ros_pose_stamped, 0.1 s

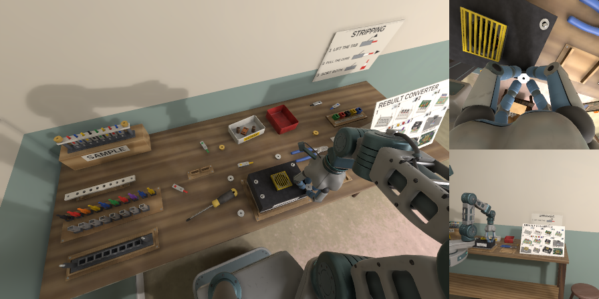R 312 335 107, 0 0 -100, 89 -46 0, 22, tips 0 -21 157, 20 0 157, 0 20 158, -22 0 157. Base. Head 70 58. Camera -36 229 696, 18 50 -85, 94 -34 0
pose: {position: {x: 0.3121, y: 0.3348, z: 0.1072}, orientation: {x: 0.855, y: 0.519, z: 0.000, w: 0.000}}
gripper: {position: 0.0221}
thumb: {thumb_x: 0.0000, thumb_y: -0.0209, thumb_z: 0.1573}
index: {index_x: 0.0197, index_y: 0.0000, index_z: 0.1572}
middle: {middle_x: 0.0000, middle_y: 0.0202, middle_z: 0.1575}
ring: {ring_x: -0.0216, ring_y: 0.0000, ring_z: 0.1573}
base: {forward: 0.0000, left: 0.0000, turn_left: 0.000}
head: {pan: 1.220, tilt: 1.012}

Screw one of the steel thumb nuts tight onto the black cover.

pose: {position: {x: 0.3034, y: 0.3402, z: 0.1291}, orientation: {x: 0.829, y: 0.560, z: 0.000, w: 0.000}}
gripper: {position: 0.0319}
thumb: {thumb_x: 0.0000, thumb_y: -0.0269, thumb_z: 0.1573}
index: {index_x: 0.0267, index_y: 0.0000, index_z: 0.1572}
middle: {middle_x: 0.0000, middle_y: 0.0272, middle_z: 0.1575}
ring: {ring_x: -0.0276, ring_y: 0.0000, ring_z: 0.1573}
base: {forward: -0.0001, left: 0.0000, turn_left: 0.000}
head: {pan: 1.219, tilt: 1.012}
